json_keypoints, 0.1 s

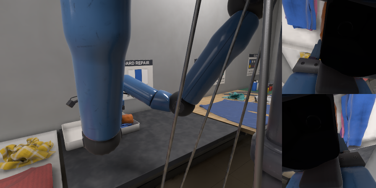R 528 32 113, 12 -1 -99, 99 -1 12, 48. L 530 148 112, 12 0 -99, -99 1 -12, 46. Base. Camera -148 290 388, 84 -51 -20, -52 -85 -4
{"right": {"points": [514.3, 32.9, 231.7, 494.5, 32.6, 108.5, 562.3, 31.6, 116.6]}, "left": {"points": [516.3, 147.2, 231.6, 497.4, 148.1, 108.6, 562.9, 147.1, 116.2]}, "base": [0.0, 0.0, 0.000]}

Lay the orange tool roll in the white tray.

{"right": {"points": [538.0, 22.5, 232.3, 520.1, 22.3, 109.2, 584.9, 21.4, 117.1]}, "left": {"points": [540.1, 137.2, 232.2, 521.7, 137.9, 109.1, 586.8, 136.9, 116.9]}}
